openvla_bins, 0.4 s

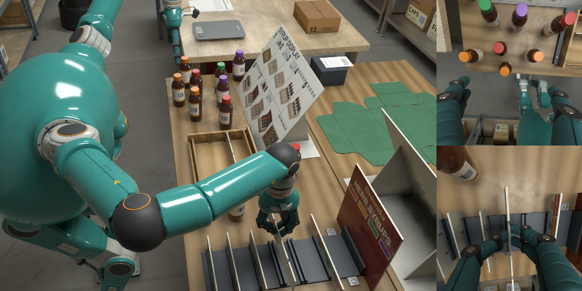R 141 199 921, 7 73 68, 98 -16 7, 0, tips 0 -8 145, 12 7 146, -12 8 146. L -142 -320 1278, -1 74 67, 17 66 -73, 126, tips 0 75 145, 12 -74 147, -12 -74 147. Base. Camera 856, 1 -74 -67

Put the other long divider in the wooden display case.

135 65 160 131 127 128 1 128 128 128 128 128 128 128 128 128 128 128 128 128 128 128 255 128 128 128 128 128 128 128 128 128 128 128 128
